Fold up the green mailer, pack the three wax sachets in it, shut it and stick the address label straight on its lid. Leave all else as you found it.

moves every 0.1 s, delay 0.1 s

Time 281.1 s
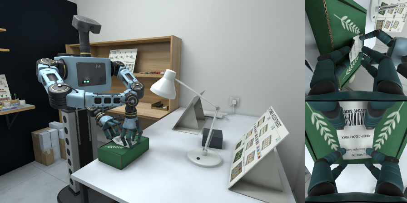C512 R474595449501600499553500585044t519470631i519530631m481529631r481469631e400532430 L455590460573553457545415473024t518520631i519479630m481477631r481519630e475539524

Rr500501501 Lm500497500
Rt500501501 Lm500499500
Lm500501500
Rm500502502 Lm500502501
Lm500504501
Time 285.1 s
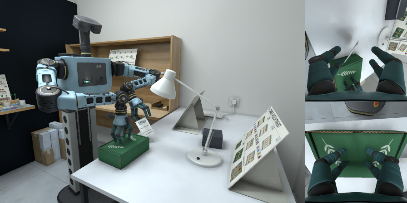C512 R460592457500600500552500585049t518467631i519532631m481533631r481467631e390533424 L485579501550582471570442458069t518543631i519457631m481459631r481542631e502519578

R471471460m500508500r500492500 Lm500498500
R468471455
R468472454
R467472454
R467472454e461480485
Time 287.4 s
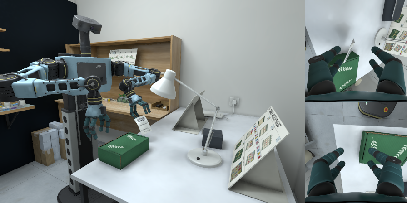C512 R439573428505600501541497591052t519466632i519534631m481535632r481466631e362521412 L484572500551581470573441465069t518543631i519457631m481457631r481542631e502517576

R506503504502477492500i500497500m500496500r500504500 L484486470493490500500
R506503505502477492500t500508498i500490498m500490498r500510498 L482495466493490500500
R506503505502476491500t499500500i500501500m500500499r500499500 L482501464493490500500
R506502505502476491500m500501500r500498500 L481503464493491500500
R506502505502476491500i500504501 L481504464493491499500
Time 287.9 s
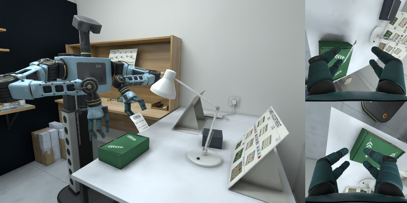C512 R442574429515599508507491599032t519475630i519524630m481525630r481476630e359522412 L478566488555578471577439482069t518543631i519457631m481457631r481542631e501520558

R506502505502477492500 L480504465493491499500
R506503504502477492500 L479505466493491500500
R506503504502477492500t501500500 L479505466494492500500
R506503504502477491500 L479505466495495500500
R506502505502477491500 L479505466497497500500
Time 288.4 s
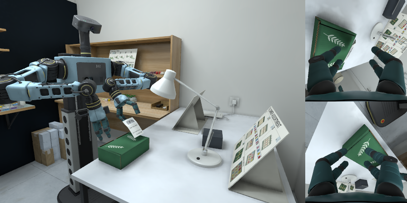C512 R445575431522596517471490595039t518472631i519528631m481528631r481472631e357523412 L469568473560575472578437499069t518543631i519457631m481457631r481542631e493526539

R507502505502477491500 L479505468e480501469
R507502505502477492500 L485503478
R507503506502477492500
R507503506502477492500 L498500498
R507502506502477492500e507503501
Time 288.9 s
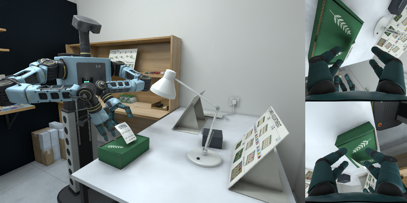C512 R448577432526592528440492580039t519472631i519528631m481528631r481472631e358525413 L462570461561574472578437502069t518543631i519457631m481457631r481542631e486527528

R507502505502477492500e508502501
R506502504501478492500 Lm500499501
R504502504501484494500
R502501503
hold
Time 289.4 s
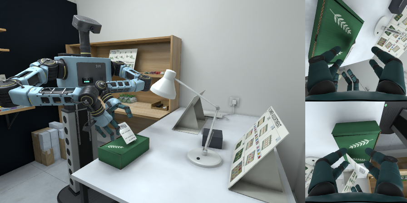C512 R451578434525589539417499556039t519472631i519528631m481528631r481472631e361526413 L462570461560574471578437502069t518543631i519457631m481456632r481542631e486527528

Lm500501500
R500499501 Lm500501499
hold
Lm500501499
hold
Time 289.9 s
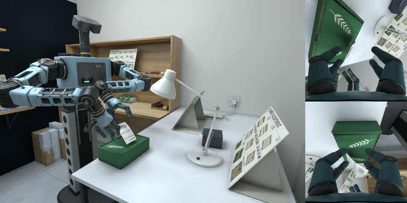C512 R451578435525588540416500554039t519472631i519528631m481528631r481472631e361526413 L462570461560574471578437502069t518543631i519457631m481457631r481542631e486527528

R501499502 L501500502
hold
hold
hold
hold
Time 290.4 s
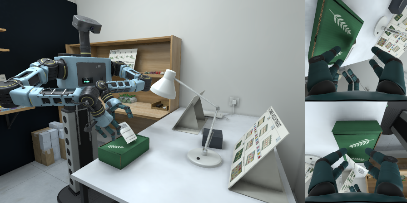C512 R452578435525588540416500554039t519472631i519528631m481528631r481472631e361526413 L462570461560574471578438502069t518543631i519457631m481457631r481542631e486527528

L502508500497498501500
R500500502t500505500i500495500m500495500r500505500 L503516499495496501500m500499500
R506502507 L501519500495496499500
R512504512i500495500m500495500 L498518503496498497500
R517506515t500504500i500495500m500495500r500504500 L494515505496500495500
R518507516t500502499i500496499m500496499r500504499 L491514507495500494500
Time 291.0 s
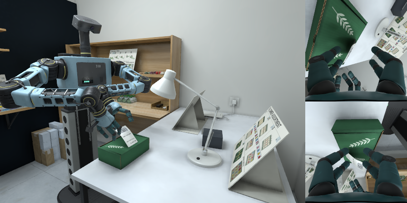C512 R453579436525588540416500554031t519477631i519523631m481523631r481476631e363527413 L463576461562573470577437508069t518543631i519457631m481457631r481542631e485530529

R519507517t500509498i500487496m500487496r500513496 L490515507495500493500
R519507517t500502500i500496499m500496499r500504499 L490516507495500493500
R519507517t500507498i500489497m500489497r500510497 L491516506495500492500
R518508516t500497501i500505502m500505502r500495502 L492514506496500493500m500500501
R518508517499500499500i500506502m500506502r500495502 L495510505497500495500
